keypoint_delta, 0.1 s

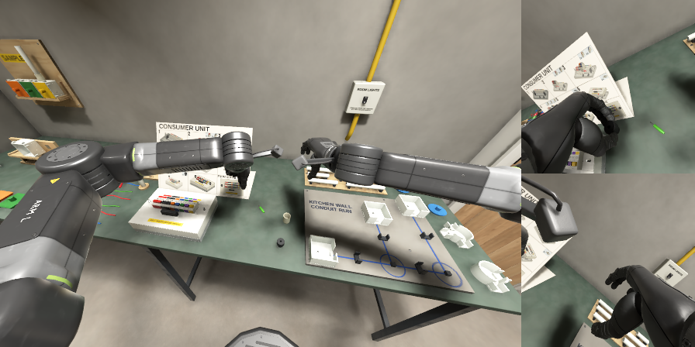R 148 328 437, -6 90 42, -5 -43 90, 72, tips 15 3 125, 24 91 125, 6 90 125, -10 40 67, -21 39 60. L -62 409 436, 0 100 0, 22 0 -98, 18, tips 15 -31 124, 24 -64 125, 6 -64 125, -10 -43 56, -22 -42 51. Base. Head 10 39. Camera 576, 0 65 76, 100 0 0

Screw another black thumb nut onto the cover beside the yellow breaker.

R488533472518501485482513484t500500500i500500500m500500500r500500500l500500500 L500500500497500515503500486t500488496i499506499m500505498r500501500l501500500 B500500500 E500500
